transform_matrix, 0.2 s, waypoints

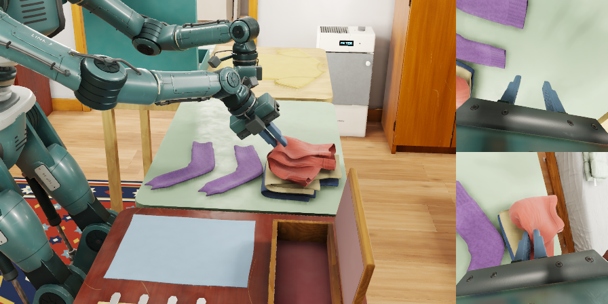R 645 56 821, 60 25 -76, 79 -1 61, 8. L 529 263 823, 2 -7 -100, -29 96 -7, 45. Base. Camera 763 -1235 1414, -17 89 -43, 98 18 0
right matrix: -0.147 0.790 0.595 0.645 0.968 -0.010 0.252 0.056 0.205 0.613 -0.763 0.821; gripper: 0.008
left matrix: -0.958 -0.286 0.018 0.529 -0.287 0.956 -0.069 0.263 0.003 -0.071 -0.997 0.823; gripper: 0.045
base: 0.000 0.000 0.000

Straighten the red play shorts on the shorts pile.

right matrix: -0.219 0.770 0.599 0.647 0.945 0.014 0.328 0.050 0.244 0.637 -0.731 0.834; gripper: 0.004
left matrix: -0.958 -0.286 0.018 0.529 -0.287 0.956 -0.068 0.263 0.003 -0.070 -0.998 0.822
